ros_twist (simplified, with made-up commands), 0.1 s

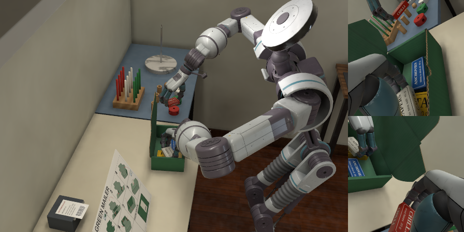R 550 -296 945, 10 -12 -99, 84 54 2, 65, tips 22 15 153, 30 100 154, 6 100 154. L 569 4 855, 21 4 -98, -37 93 -5, 70, tips 20 -12 153, 30 -102 155, 6 -103 155. Base. Camera 654 1572 2243, -5 -80 -60, -100 4 3

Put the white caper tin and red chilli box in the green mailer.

right_twist: {linear: {x: 0.000, y: 0.000, z: 0.000}, angular: {x: 0.00, y: 0.00, z: 0.00}}
right_gripper: {position: 0.050}
right_thumb: {thumb_x: 0.000, thumb_y: 0.000, thumb_z: 0.000}
right_index: {index_x: 0.000, index_y: 0.000, index_z: 0.000}
right_middle: {middle_x: 0.000, middle_y: 0.000, middle_z: 0.000}
left_twist: {linear: {x: 0.005, y: 0.000, z: -0.012}, angular: {x: 0.00, y: 0.00, z: 0.00}}
left_gripper: {position: 0.056}
left_thumb: {thumb_x: -0.007, thumb_y: 0.056, thumb_z: 0.002}
left_index: {index_x: -0.009, index_y: -0.041, index_z: 0.009}
left_middle: {middle_x: -0.002, middle_y: -0.019, middle_z: 0.003}
cmd_vel: {linear: {x: 0.000, y: 0.000}, angular: {z: 0.00}}
